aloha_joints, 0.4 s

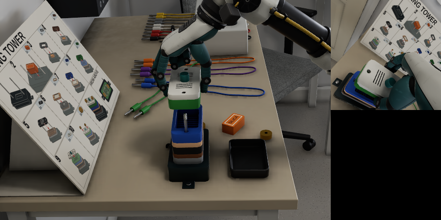R joints 32 9 96 5 -90 6, 572 -294 1022, 0 0 -100, 99 -11 0, 53, tips 15 12 125, 24 79 126, 6 79 125, -10 42 56, -22 42 51. Torso joints 424. Base. Camera 599 524 1441, 1 -87 -50, -100 3 -8
[0.557, 0.159, 1.670, 0.091, -1.579, 0.104, 0.55, 0.015, 0.012, 0.125, 0.024, 0.079, 0.126, 0.006, 0.079, 0.125, -0.010, 0.042, 0.056, -0.022, 0.042, 0.051, 0.424, 0.000, 0.000, 0.000]

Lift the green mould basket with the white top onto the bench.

[0.708, 0.265, 1.431, 0.096, -1.509, 0.205, 0.40, 0.016, 0.033, 0.121, 0.023, 0.068, 0.124, 0.006, 0.068, 0.123, -0.010, 0.044, 0.055, -0.021, 0.041, 0.052, 0.424, 0.000, 0.000, 0.000]
